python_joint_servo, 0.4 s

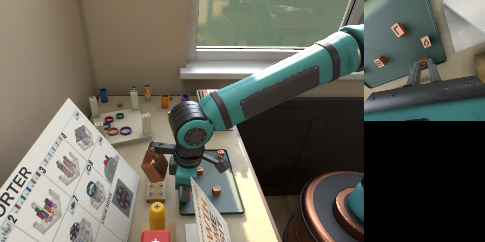R joints -10 19 94 0 67 21, 813 127 25, 0 0 -100, 19 98 0, 19. Camera 871 588 572, -7 -82 -56, -100 6 3
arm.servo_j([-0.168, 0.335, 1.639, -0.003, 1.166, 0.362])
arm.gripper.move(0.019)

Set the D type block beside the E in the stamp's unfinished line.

arm.servo_j([-0.167, 0.321, 1.607, -0.003, 1.213, 0.361])
arm.gripper.move(0.000)
